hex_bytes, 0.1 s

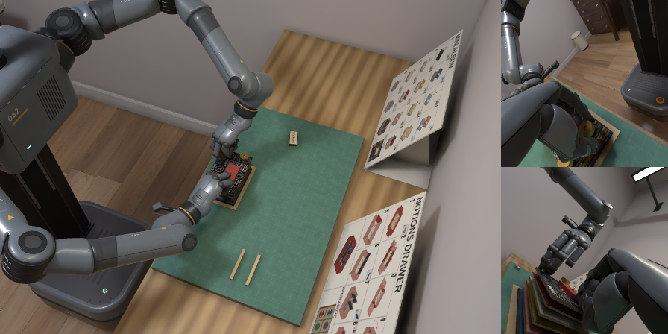R -68 1114 759, 54 59 60, 40 -81 44, 0, tips 23 44 80, 23 36 118, 6 44 75, -13 41 66. L -65 1110 873, 1 100 2, 72 -2 69, 29, tips 17 -24 124, 26 -69 125, 6 -70 124, -13 -40 66. Base. Camera 1205, 0 81 59, 100 0 0

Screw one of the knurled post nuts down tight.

800800800800800800FEA8008008008008008008008008008008008008008008008067FB57EB3C800800800800800800800800800800800800800800800
